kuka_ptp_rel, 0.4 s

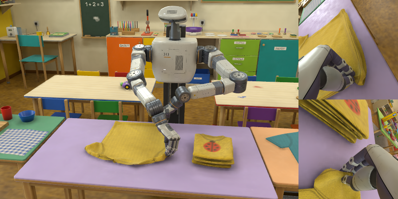R joints 75 -2 -75 27 86 -47 -49, 763 22 24, 23 -11 -97, 42 91 0, 0, tips 14 40 125, 25 52 126, 2 52 127, -12 47 122, -28 49 109. L joints 75 28 -92 99 85 -47 -16, 482 -35 19, 0 0 -100, -11 99 0, 0, tips 13 -40 125, 20 -51 126, 3 -50 126, -13 -47 122, -27 -49 109. Torso joints 577. Camera 1933 88 752, -92 -13 -37, -13 99 -1

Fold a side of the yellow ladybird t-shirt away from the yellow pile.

R: PTP_REL {A1 1.84, A2 2.95, A3 0.33, A4 4.51, A5 -0.75, A6 -2.96, A7 2.07}
R: SET_thumb({thumb_x -2.3, thumb_y -15.9, thumb_z 10.1})
R: SET_index({index_x 1.6, index_y 7.8, index_z 5.0})
R: SET_middle({middle_x -0.3, middle_y 4.1, middle_z 2.7})
L: PTP_REL {A1 0.54, A2 -0.27, A3 0.80, A4 0.11, A5 1.16, A6 -0.68, A7 -0.35}
L: GRIP(0.5)
